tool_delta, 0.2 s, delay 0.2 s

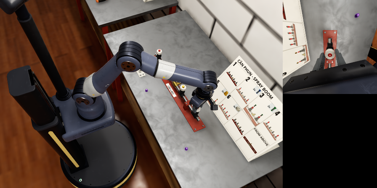R 275 1008 572, 0 100 0, -75 0 -66, 35. Base. Camera 1130, 0 84 54, 100 0 0

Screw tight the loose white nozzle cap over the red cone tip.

R500500500500500513483 B500500500
